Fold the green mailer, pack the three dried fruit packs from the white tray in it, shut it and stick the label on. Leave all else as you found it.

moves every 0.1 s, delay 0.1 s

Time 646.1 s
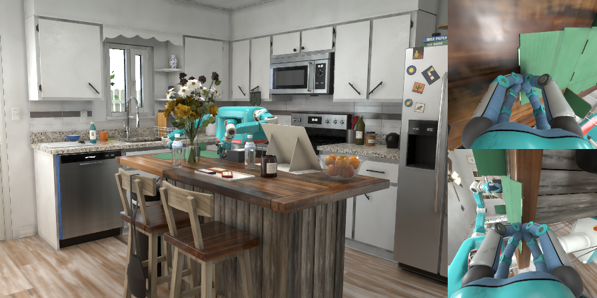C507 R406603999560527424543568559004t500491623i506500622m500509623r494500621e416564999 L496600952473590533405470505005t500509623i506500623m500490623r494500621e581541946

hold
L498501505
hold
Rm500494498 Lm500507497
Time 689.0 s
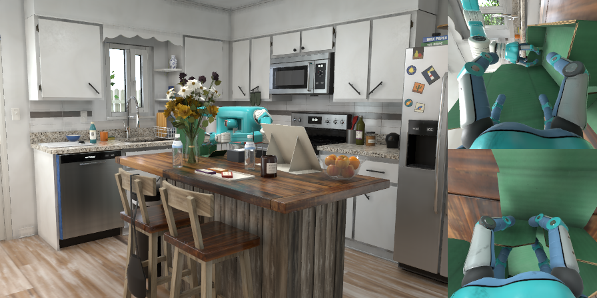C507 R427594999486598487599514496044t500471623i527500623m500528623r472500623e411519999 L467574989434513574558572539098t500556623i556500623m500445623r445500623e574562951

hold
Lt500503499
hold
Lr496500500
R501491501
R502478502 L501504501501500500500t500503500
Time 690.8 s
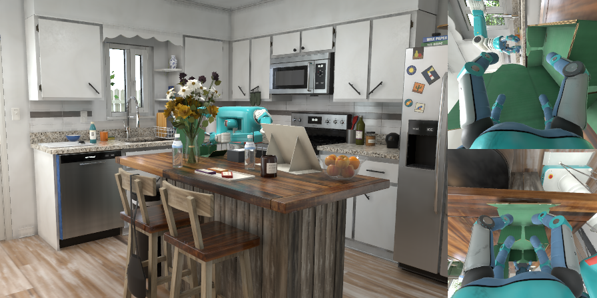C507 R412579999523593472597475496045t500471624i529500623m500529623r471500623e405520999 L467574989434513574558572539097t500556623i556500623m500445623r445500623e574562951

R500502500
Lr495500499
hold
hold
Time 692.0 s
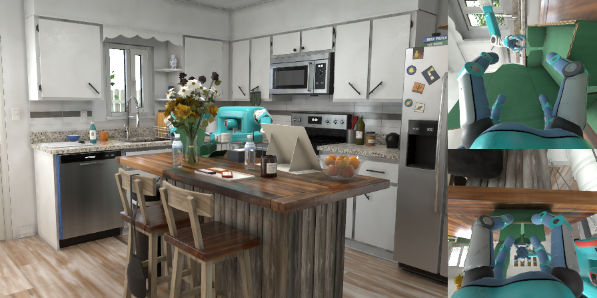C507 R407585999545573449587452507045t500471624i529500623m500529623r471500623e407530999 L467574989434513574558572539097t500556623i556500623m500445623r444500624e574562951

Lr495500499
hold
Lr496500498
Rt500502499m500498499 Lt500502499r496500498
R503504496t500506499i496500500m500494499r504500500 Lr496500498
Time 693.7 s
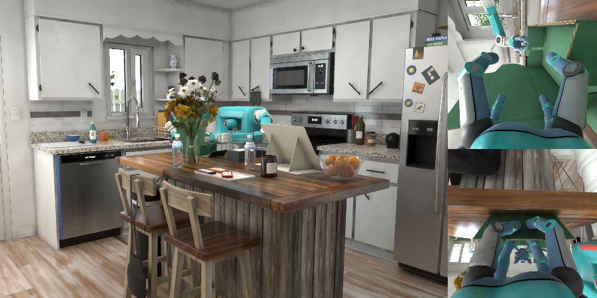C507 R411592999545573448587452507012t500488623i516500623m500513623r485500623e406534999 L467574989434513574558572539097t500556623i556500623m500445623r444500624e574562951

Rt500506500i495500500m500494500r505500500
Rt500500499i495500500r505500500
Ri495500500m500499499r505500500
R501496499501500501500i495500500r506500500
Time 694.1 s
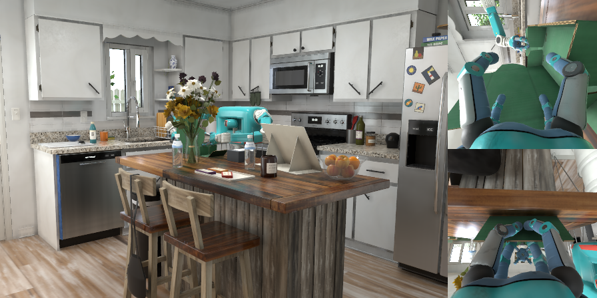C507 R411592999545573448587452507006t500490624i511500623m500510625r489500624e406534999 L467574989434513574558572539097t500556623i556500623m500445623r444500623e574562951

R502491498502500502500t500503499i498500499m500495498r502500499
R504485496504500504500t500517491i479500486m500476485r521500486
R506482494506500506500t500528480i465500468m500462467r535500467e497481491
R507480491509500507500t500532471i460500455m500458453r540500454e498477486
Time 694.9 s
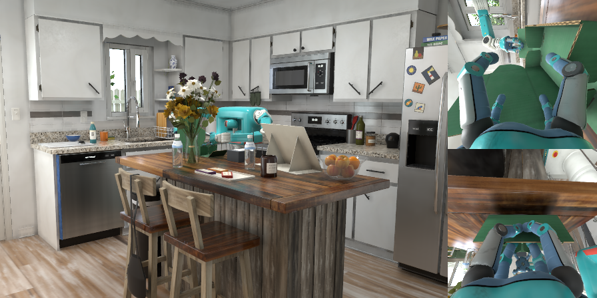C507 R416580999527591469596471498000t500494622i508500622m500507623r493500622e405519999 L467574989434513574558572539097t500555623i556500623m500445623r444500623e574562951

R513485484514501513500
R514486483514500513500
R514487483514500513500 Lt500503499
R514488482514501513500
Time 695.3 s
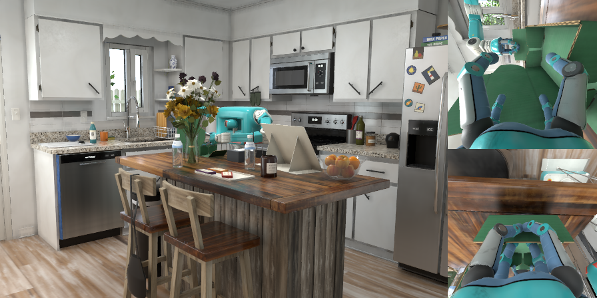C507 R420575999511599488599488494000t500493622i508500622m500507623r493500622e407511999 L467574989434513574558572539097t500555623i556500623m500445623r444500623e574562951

R515490482514501513500
R512493486510500510500
hold
Lt500504500
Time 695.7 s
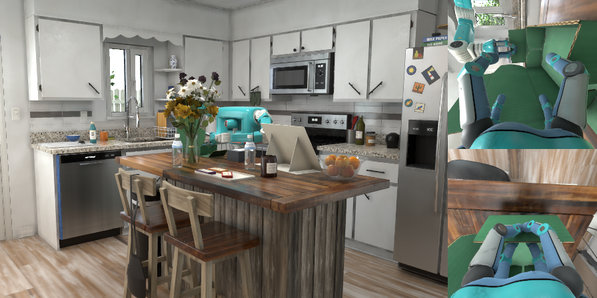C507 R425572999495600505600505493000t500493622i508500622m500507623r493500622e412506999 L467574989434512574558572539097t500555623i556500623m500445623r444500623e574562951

R500499500
R501499499500500500500i461500455m500460455 Lr496500499
hold
hold
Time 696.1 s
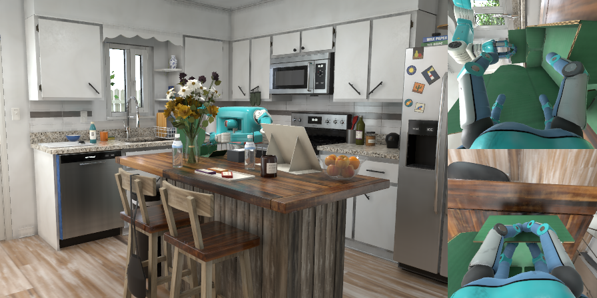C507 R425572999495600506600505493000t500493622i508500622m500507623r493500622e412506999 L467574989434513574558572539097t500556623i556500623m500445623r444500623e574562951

R495501506494500496500t500519486i471500476m500471476r528500477 Lt500503499
R491504512489500491500t500504498i494500497m500494497r506500497
R487507516486500488500t500499500i501500500m500501500r499500500
R487509516485500486500t500498500i503500500m500502500r498500500
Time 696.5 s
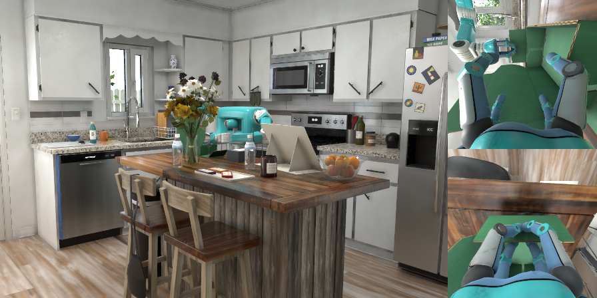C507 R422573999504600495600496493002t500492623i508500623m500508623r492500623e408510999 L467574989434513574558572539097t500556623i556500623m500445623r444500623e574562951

R488511516484500486500t500497499i504500499m500503499r497500499
R488509515485500487500t500494499i506500499m500507499r494500499
R489495514490500491500t500486500i514500500m500515499r486500500
R490481512493500494500t500487500i512500501m500514500
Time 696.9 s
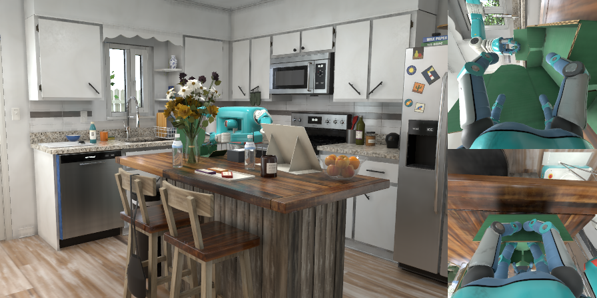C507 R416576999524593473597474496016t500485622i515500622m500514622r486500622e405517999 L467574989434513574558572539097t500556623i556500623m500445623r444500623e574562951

R486485514492500493500t500492501i507500501m500509501r491500501
R480498516489500490500t500498501m500503501
R481513514486500488500
R487524509485500487500t500501500
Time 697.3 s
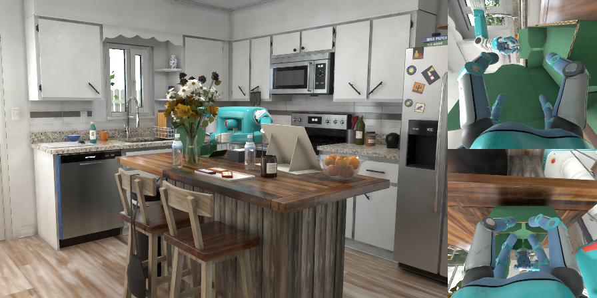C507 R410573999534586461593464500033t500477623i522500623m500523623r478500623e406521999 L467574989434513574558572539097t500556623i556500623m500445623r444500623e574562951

R496530501486500488500
R503529495488500490500
R504518495493500494500
hold
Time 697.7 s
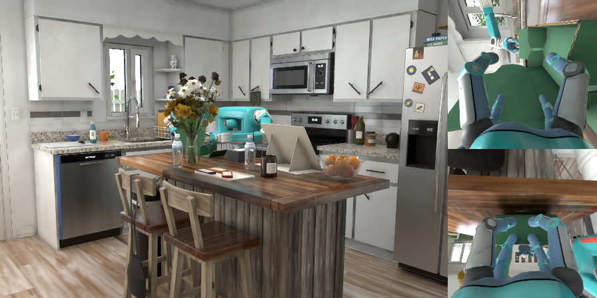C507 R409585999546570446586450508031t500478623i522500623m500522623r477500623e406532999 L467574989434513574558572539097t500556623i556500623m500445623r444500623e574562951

R501499499 Lr497500499
hold
hold
R504511497494499495500t500494500i506500500m500506500r494500500 Lt500504500
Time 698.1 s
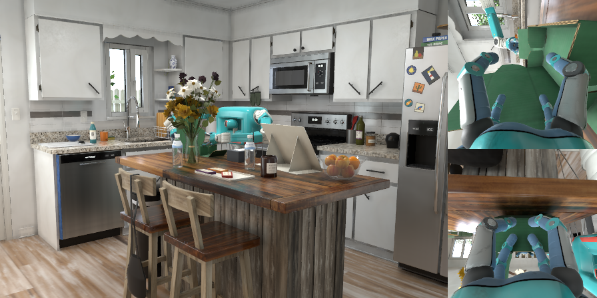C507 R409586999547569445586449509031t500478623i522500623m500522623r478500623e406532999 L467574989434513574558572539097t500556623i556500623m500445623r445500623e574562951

R508519493488499490500t500485500i515500500m500514500r486500500 Lr496500499
R513508487486500488500t500478500i523500500m500522500r478500500
R517488481487500488500t500481500i520500500m500520500r479500500
R521480476489500490500r482500500
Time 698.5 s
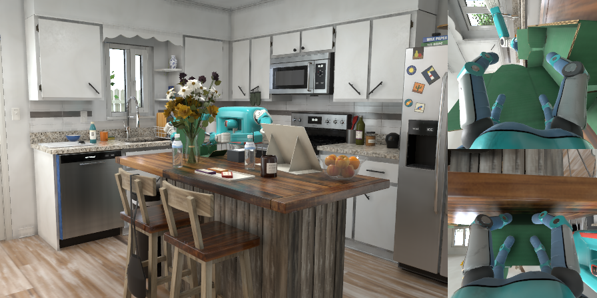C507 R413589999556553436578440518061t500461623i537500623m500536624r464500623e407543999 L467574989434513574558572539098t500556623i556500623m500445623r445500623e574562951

R523480474492500493500m500509499r488500499e499505489
R525482472496500496500i503500500m500504500r491500499 Lt500503499
R526486471499500499500 Lr496500500
R521494476502500503500r499500500
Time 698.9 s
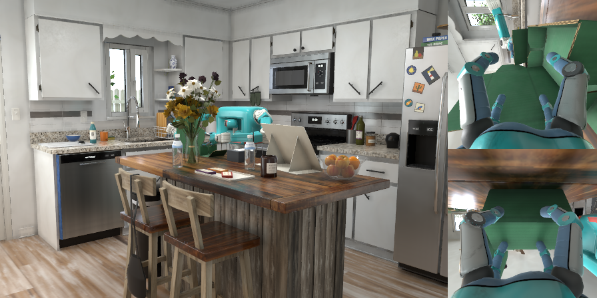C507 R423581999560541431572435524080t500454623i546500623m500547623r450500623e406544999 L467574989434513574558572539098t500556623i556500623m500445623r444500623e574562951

R514498484506500506500r503500501
R509500489512500510500m500499500r505500501
R507501492516500514500
R506501493518501516500
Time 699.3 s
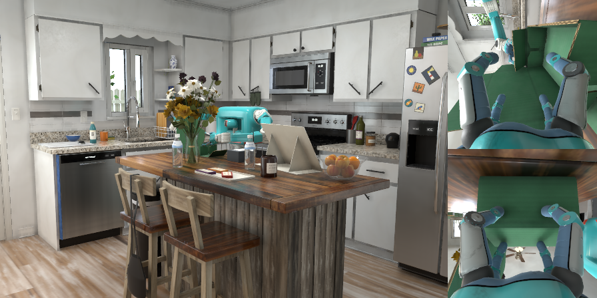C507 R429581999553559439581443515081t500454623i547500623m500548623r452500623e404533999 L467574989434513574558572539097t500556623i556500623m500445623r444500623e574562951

R505501494520501518500
R504501494522500519500m500499500
R505501493523500520500
R505503493524501521500 Lr497500499
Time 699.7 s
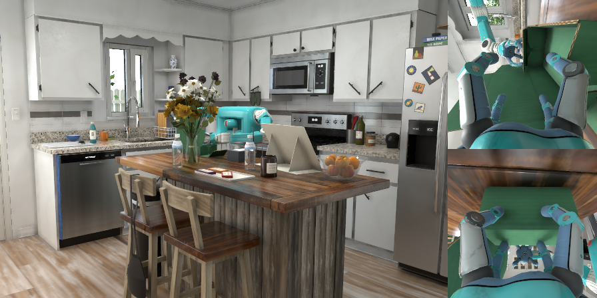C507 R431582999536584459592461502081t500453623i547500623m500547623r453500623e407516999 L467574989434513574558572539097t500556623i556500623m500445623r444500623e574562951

R504505493525501522500
R503506494524501521500
R502507496522501519500m500499500
R501511499514500512500
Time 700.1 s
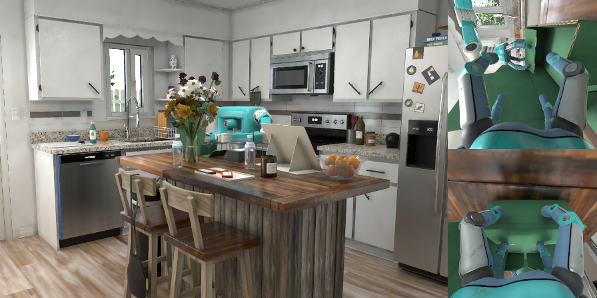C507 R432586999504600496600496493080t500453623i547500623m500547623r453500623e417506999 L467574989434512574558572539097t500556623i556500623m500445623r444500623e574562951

R500515500
R500512501
hold
R501500500
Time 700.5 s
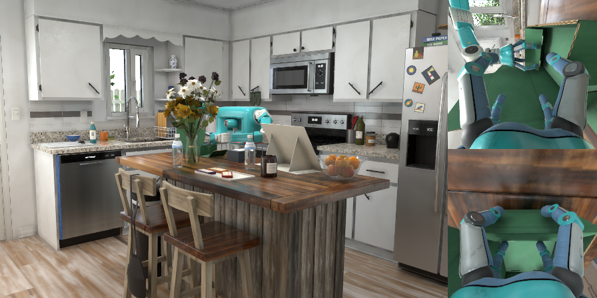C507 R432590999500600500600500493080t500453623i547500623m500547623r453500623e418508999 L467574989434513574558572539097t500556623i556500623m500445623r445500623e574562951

hold
hold
R500500501t500505500i495500500m500495500r505500500
R499501501
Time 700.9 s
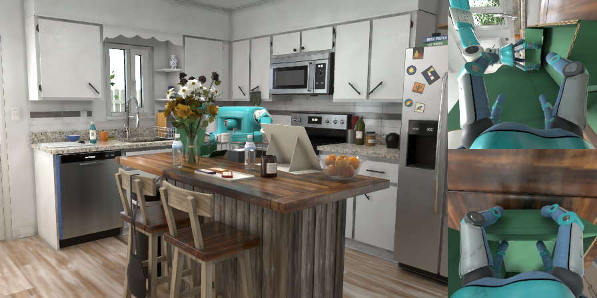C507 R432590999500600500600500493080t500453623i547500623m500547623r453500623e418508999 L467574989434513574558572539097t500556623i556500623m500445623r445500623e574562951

R499502502t500505500i495500500
R498502503t500505500i495500500m500495500r505500500
R498502503t500505500i495500500m500495500
R498503503t500505500i495500500r505500500e501498499
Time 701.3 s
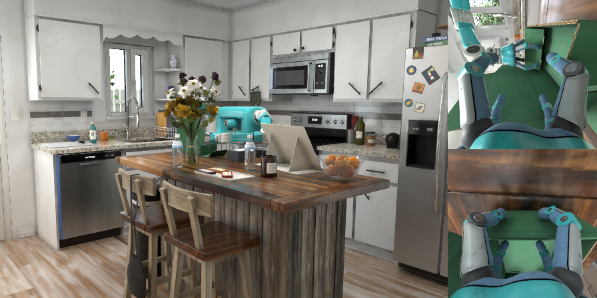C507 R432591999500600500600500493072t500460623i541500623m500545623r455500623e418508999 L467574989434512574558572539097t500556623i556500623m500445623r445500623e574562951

R498503502t500505500i495500500m500501500r499500500e501498499
R499502502t500505500i495500500m500501500
R499502502t500505500i495500500
R498502502t500505500i495500500
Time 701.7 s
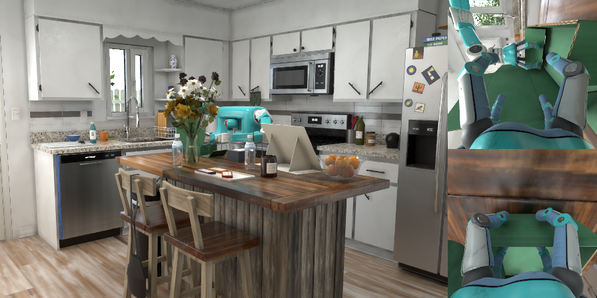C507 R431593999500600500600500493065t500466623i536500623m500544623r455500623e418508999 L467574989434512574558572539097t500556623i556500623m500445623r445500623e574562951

R498502502t500505500i495500500
R498502502t500505500i495500500
R499502502t500505500i495500500
R499502502t500505500i495500500
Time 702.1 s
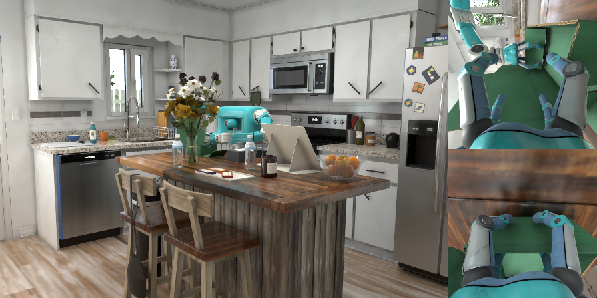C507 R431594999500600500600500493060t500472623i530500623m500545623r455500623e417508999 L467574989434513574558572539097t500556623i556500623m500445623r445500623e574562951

R498502502t500505500i495500500
R498502503t500505500i495500500
Rt500505500i495500500
R499501502t500505500i495500500
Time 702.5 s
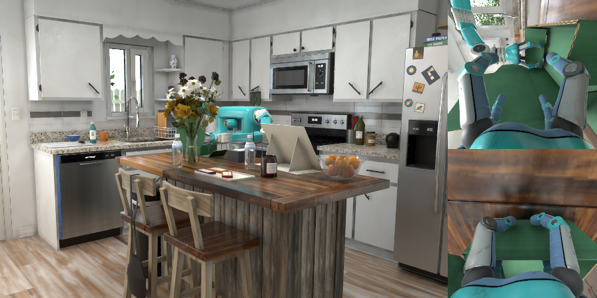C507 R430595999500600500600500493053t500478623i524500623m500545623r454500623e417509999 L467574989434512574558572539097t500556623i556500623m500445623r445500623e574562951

R498501502t500505500i495500500
R498501503t500505500i495500500
Rt500505500i495500500
R499501502t500505500i495500500m500499500 Lt500504500
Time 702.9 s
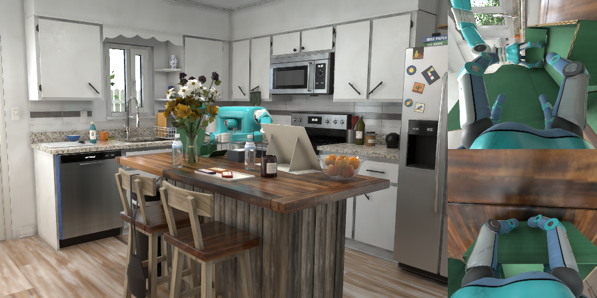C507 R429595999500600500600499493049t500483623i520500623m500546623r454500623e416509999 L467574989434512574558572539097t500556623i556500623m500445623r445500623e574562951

Rt500505500i495500500m500499500r500500499
Rt500505500i494500500m500499500r500500499
Rt500505500i494500500m500499500r501500500 Lr496500500
Rt500505500i494500500m500499500r500500501
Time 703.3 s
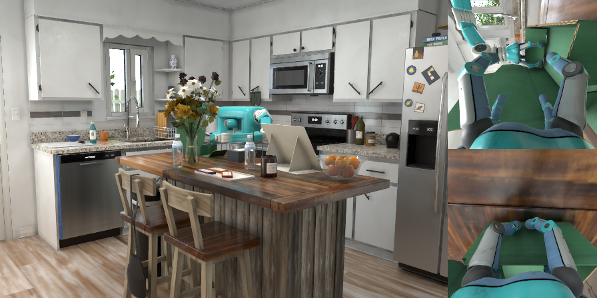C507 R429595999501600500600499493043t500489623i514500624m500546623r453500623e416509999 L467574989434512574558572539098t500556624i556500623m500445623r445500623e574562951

Rt500505500i494500500
Rt500500499i494500499 Lt500503499r496500499
Ri494500499m500499500
Rt500503499i496500499r501500500
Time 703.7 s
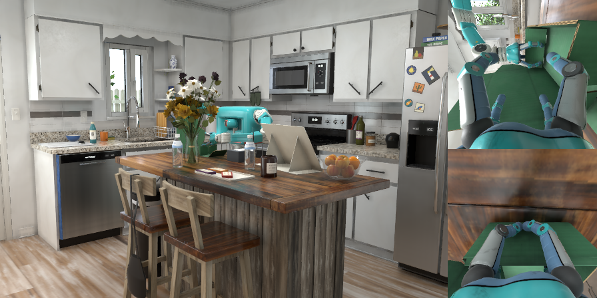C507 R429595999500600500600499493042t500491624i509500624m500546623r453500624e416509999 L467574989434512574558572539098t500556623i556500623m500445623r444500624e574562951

Rt500516491i480500486m500478496r522500496
Rt500528481i466500469m500458486r542500486 Lr497500499
Rt500533470i460500453m500447474r553500474
Rt500529474i463500459m500459479r541500480
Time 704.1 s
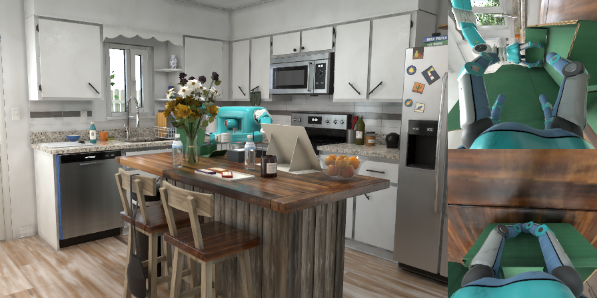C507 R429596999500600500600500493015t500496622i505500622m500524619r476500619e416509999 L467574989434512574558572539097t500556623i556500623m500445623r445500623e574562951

Rt500527480i465500469m500480491r519500492
Rt500526482i466500472m500487496r511500497 Lr496500499
Rm500487495
Rt500527480i466500470m500486494r512500495
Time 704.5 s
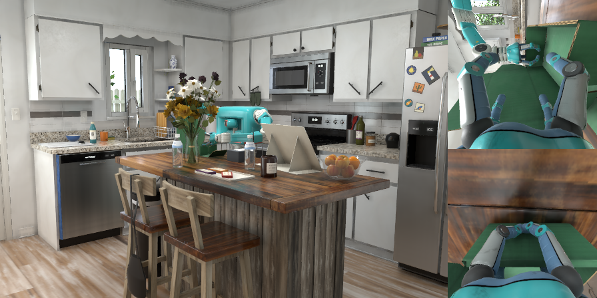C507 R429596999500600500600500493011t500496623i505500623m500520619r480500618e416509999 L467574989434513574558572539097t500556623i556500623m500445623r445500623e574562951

Rt500528478i464500466m500483491r515500492
Rt500532472i460500457m500477485r521500487 L502501501t500497500i496500500m500504500r502500500
Rt500534468i459500451m500473482r525500484 L504490503t500492500i488500500m500512500r512500500
L505477506498502500500t500475498i465500495m500535495r535500495
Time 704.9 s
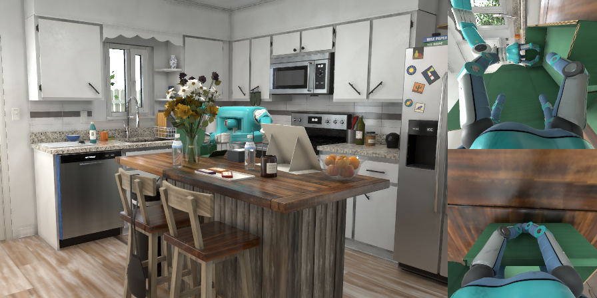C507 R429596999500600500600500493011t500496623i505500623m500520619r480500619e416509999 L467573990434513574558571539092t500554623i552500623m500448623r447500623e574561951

L504473507489507503500t500461490i448500482m500551482r553500482e495480493
L503480509481512504500t500504500i506500500m500493500r494500500
Rt500531473i461500458m501477486r521500488 L502487509477514504500
Ri461500459m501478487r520500489 L501491508478514504500t500525504i534500507
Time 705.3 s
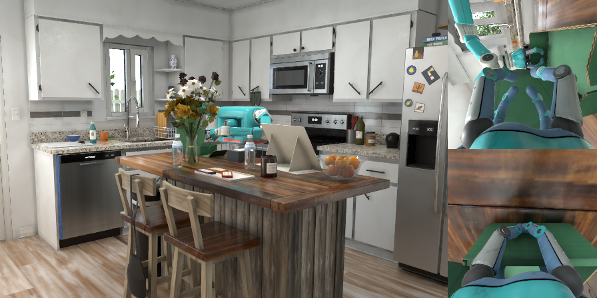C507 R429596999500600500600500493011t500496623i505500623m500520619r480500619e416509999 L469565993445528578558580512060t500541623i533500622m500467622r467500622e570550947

Rt500526479i466500469m501486492r512500494 L500495505487508502500
Rm501486492
Rt500529476i463500463m501481489r517501491 L501500501499500500500
Rt500532472i460500457m501477485r521501487
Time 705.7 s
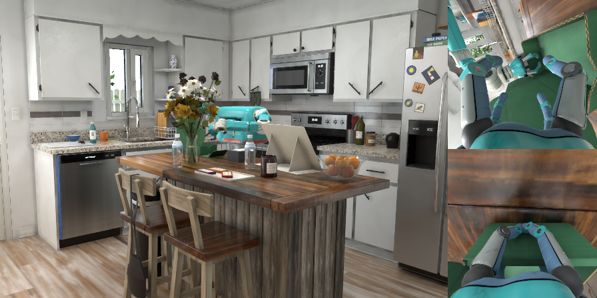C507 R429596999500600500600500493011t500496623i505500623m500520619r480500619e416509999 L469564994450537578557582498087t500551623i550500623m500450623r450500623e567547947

Rt500534468i459500451m501473481r525501484
Rt500531474i462500460m501479487r519501489 L501498501499501500500
R500498501t500526479i466500469m501485492r512501494 L501497504490506502500
Rt500528478i464500466m501483491r514501493 L501495507480512504500
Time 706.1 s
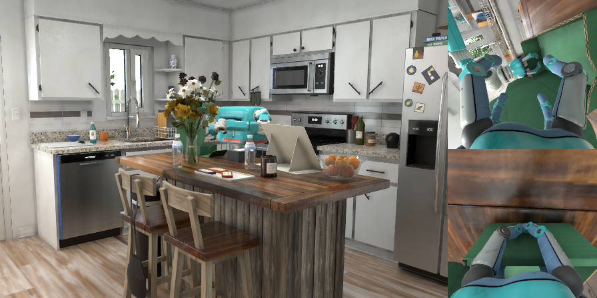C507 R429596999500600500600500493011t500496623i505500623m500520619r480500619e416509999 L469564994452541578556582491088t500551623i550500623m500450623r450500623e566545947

Rt500527479i466500469m501485492r512501494 L500494509476515505500
Rm501485492r512501494 L500495510475515504500
Rm501485492r512501494 L501496510475515504500
Rm501485492r512501494 L501496510475515505500
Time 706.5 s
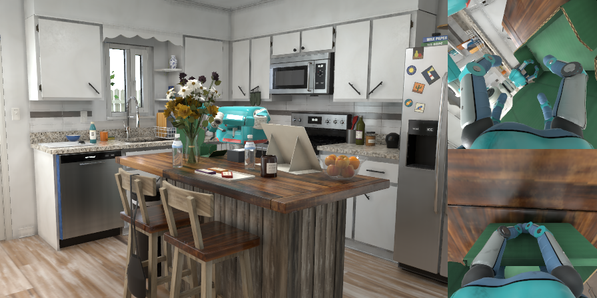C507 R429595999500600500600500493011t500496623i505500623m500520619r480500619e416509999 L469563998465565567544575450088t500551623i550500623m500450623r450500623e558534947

Rm501485492r512501494 L501496510476515504500
Rm501485492r512501494 L500496511476515504500
Rm501485492r512501494 L500497513475515505500
Rm501485492r512501494 L499499516476514505500
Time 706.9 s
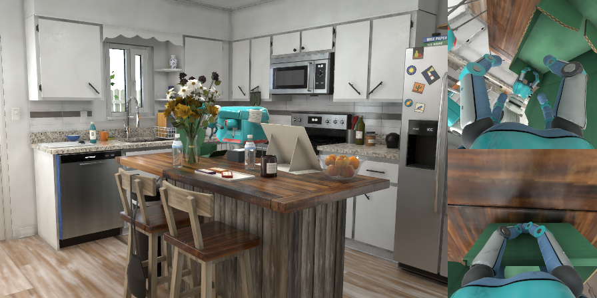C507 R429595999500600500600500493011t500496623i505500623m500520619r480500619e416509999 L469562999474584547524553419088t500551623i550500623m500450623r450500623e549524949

Rm502485492r512501494 L498502523477513504500
Rm502485492r512501494 L495506531479513503500
Rm502485492r512501494 L492510538482511503500
Rm502485492r512501495 L491514542485509503500
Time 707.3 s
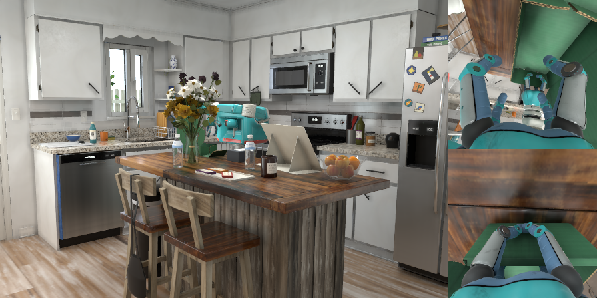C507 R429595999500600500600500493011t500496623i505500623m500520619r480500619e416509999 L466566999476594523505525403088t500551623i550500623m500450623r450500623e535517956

Rm502485492r512501495 L491516545487508503500
Rm502485492r512501494 L490516545488507502500
Rm502485492r512501494 L489516539489506502500
Rm502485492r512501494 L488517531491506502500
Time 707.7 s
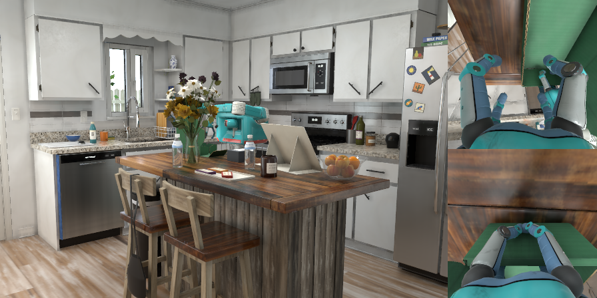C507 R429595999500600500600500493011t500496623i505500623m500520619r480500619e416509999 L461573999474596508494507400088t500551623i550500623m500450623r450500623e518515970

Rm502485492r512501494 L486519518495504501500
Rm502485492r512501494 L486519506498501501500
Rm502485492r512502494 L491512500
Rm502485492r512502494 L497504500
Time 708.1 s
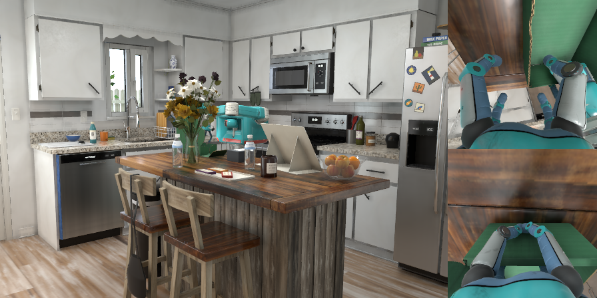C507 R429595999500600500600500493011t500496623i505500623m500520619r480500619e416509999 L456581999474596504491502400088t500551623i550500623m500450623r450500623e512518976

Rm502485492r512502495
Rm502485492r512502495
Rm502485492r512502495 L501498500
Rm502485492r512502494
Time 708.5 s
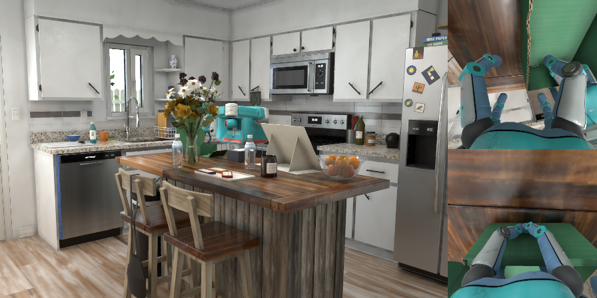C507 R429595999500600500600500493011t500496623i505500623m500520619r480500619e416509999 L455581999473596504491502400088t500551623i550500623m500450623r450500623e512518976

Rm502485492r512502494
Rm502485492r512502494 L502498501
Rm502485491r512502494
Rm502485491r512502494
Rm502485491r512502494
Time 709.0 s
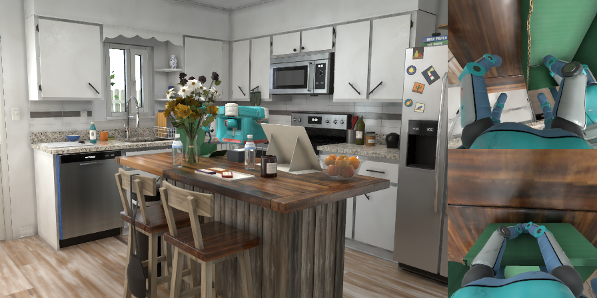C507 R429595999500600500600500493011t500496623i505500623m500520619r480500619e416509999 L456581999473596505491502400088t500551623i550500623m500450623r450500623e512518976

Rm502485492r512502495
Rm502485492r512502495 L500499500
Rm502485491r512502494 L498501499500499500500
Rm502485491r512502494 L498503499
Rm502485491r512502494 L499504501
Rm502485491r512502494 L500505502
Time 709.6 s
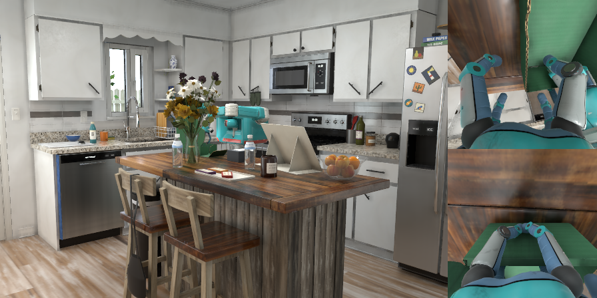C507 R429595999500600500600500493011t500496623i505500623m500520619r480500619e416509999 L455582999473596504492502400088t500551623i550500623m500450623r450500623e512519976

Rm503485491r512502494 L500505501
Rm503485491r512502494 L501505500
Rm503485491r512502494 L501505500
Rm503485491r512502494 L501506501
